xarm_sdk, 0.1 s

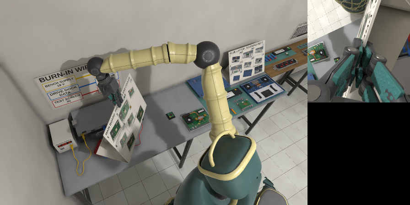R 669 -136 485, -36 -7 -93, 87 33 -36, 3. Base. Camera 175 324 1325, 32 -53 -79, -83 -55 3
arm.set_servo_cartesian([668.8, -135.6, 485.3, -158.7, -3.2, 109.8])
arm.set_gripper_position(20)
base.move(0.0, 0.0, 0.0)

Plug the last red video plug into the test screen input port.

arm.set_servo_cartesian([630.3, -156.3, 470.8, -156.7, -3.8, 96.1])
arm.set_gripper_position(0)
base.move(-0.1, 0.0, 0.0)
